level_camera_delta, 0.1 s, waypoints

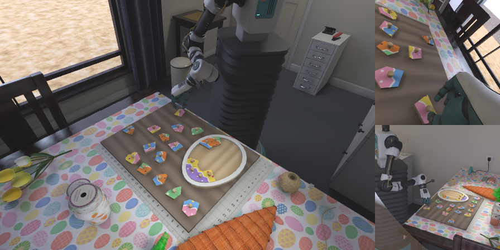R -36 661 865, 0 100 -1, -100 0 -9, 12, tips 15 28 124, 15 66 126, 7 44 74, -10 40 66, -22 39 59. Base. Camera 723, 0 67 74, 100 0 0

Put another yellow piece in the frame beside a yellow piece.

R500505501500500500501t500500500i500500500m500500500r500500500l500500500 B500500500
